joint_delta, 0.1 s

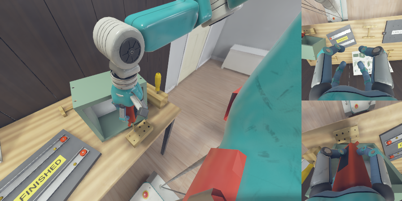R joints 51 44 -78 119 52 -82 55, 332 -163 188, 10 0 -100, 85 52 8, 34, tips 0 -25 120, 24 0 120, 0 23 122, -24 0 122. L joints 103 85 -80 125 116 -90 12, 340 292 522, -1 0 -100, -66 75 0, 48, tips 0 31 123, 31 0 123, 0 -30 123, -30 0 123. Torso joints 645. Base. Head -46 46. Camera 131 -58 461, 49 -50 -72, -72 -70 0

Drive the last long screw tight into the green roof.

R503505504509507494503485t500541469i452500451m500451447r550500447 L500501500500501499500501t500501500i500500500m500499500r499500500 B500500500 E500500
